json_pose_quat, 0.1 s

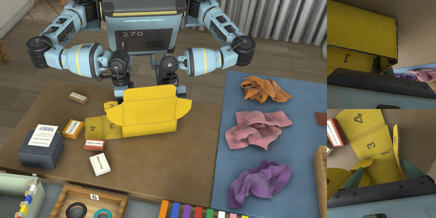R 506 -112 70, 14 2 -99, -99 8 -14, 106. L 537 83 34, 59 4 -80, -7 100 0, 9. Camera 1501 -100 1033, -71 10 -70, 12 99 2
{"right": {"position": [0.506, -0.112, 0.070], "rotation": [0.059, -0.676, 0.733, -0.038], "gripper": 0.106}, "left": {"position": [0.537, 0.083, 0.034], "rotation": [0.314, -0.034, 0.949, 0.010], "gripper": 0.009}}

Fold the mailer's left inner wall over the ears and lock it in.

{"right": {"position": [0.507, -0.113, 0.069], "rotation": [0.057, -0.676, 0.734, -0.036], "gripper": 0.105}, "left": {"position": [0.540, 0.083, 0.030], "rotation": [0.317, -0.032, 0.948, 0.028], "gripper": 0.024}}
